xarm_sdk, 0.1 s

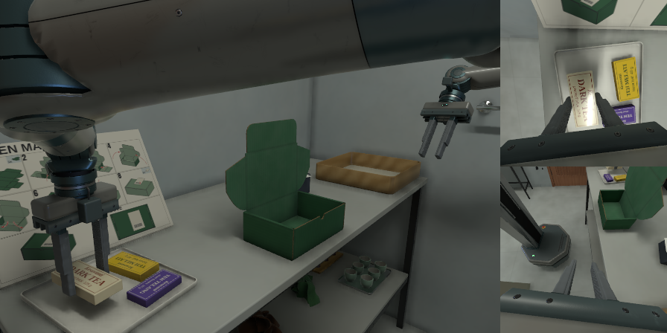R 488 -437 961, -3 58 -82, 100 -3 -6, 36. L 672 483 813, 1 0 -100, 33 -94 0, 56. Base. Camera 55 605 1161, 75 -61 -24, -63 -78 1
right.set_servo_cartesian([488.2, -437.3, 961.0, -175.6, -35.1, 85.5])
right.set_gripper_position(239)
left.set_servo_cartesian([672.1, 482.7, 813.3, 180.0, -0.3, 19.2])
left.set_gripper_position(371)
base.move(0.0, 0.0, 0.0)

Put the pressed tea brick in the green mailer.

right.set_servo_cartesian([487.8, -437.5, 961.0, -175.6, -35.1, 85.5])
left.set_servo_cartesian([671.5, 482.2, 823.9, 180.0, -0.2, 19.2])
left.set_gripper_position(356)
base.move(0.0, -0.1, 0.0)
